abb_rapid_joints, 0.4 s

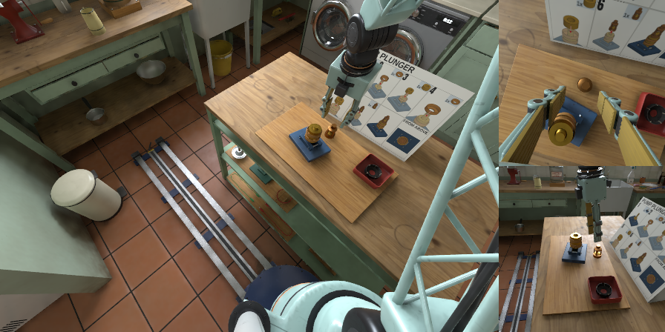R joints -15 35 121 -19 18 -129, 695 149 959, 15 -6 -99, -32 -95 1, 67. Torso joints 166. Camera 41 235 1578, 46 19 -87, 38 -93 0
MoveAbsJ [-15.5,34.5,121.3,-18.8,18.0,-128.5], vmax, fine, tool0;
g_MoveTo 66.9;
Set_torso [165.8];

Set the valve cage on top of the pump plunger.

MoveAbsJ [-11.2,38.9,114.4,-0.9,26.3,-150.9], vmax, fine, tool0;
